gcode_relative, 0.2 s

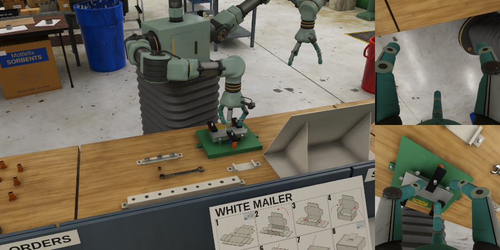R 483 -46 115, 0 0 -100, -35 -94 0, 55, tips 0 -36 148, 31 18 148, -31 18 148. L 375 477 234, 0 0 -100, 0 -100 0, 142, tips 0 82 147, 71 -41 147, -71 -41 147. Base. Camera 1321 -791 788, -72 46 -52, 56 83 -3

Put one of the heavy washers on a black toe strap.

T1 G91 G1 X0.0 Y0.0 Z0.0 A0.0 B0.0 C0.0 S124.2
T1 M100 (thumb) 0.0 -30.5 -1.5
T1 M100 (index) 26.9 16.6 -2.6
T1 M100 (middle) -23.9 13.6 -1.6
